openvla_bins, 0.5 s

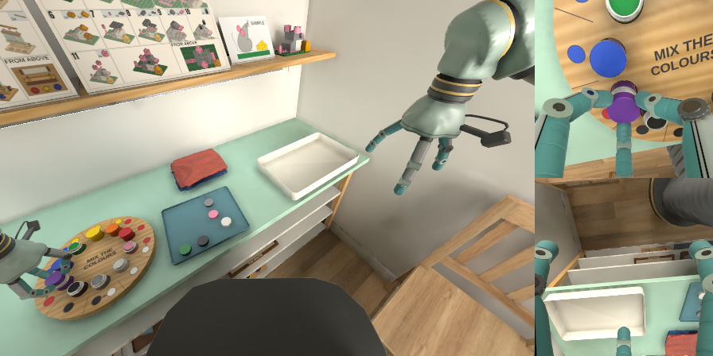R 302 -29 416, 0 72 69, -100 1 -1, 142, tips 0 -82 147, 71 41 147, -71 41 147. L -567 263 492, 0 72 69, 65 -52 55, 31, tips 0 22 145, 19 -11 145, -22 -13 146. Base. Camera 1381, 0 -72 -69

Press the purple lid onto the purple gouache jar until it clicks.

128 128 128 128 128 128 255 128 128 128 128 128 128 128 128 128 128 133 133 128 128 128 29 128 128 128 128 128 128 128 128 128 128 128 128
